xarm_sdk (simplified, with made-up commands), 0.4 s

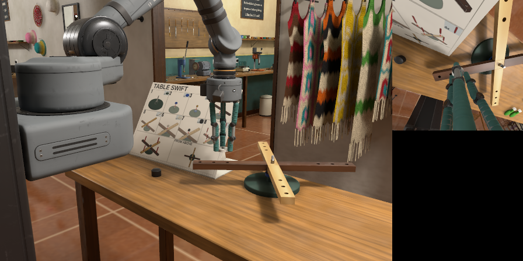R 555 54 117, -1 0 -100, 95 -31 -1, 31. Base. Camera -197 -560 400, 70 67 -24, 69 -72 -1
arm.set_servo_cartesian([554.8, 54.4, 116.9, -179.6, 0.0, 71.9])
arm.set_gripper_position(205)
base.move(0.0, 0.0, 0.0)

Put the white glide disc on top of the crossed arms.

arm.set_servo_cartesian([607.1, -33.3, 130.2, -180.1, -0.2, 85.0])
arm.set_gripper_position(3)
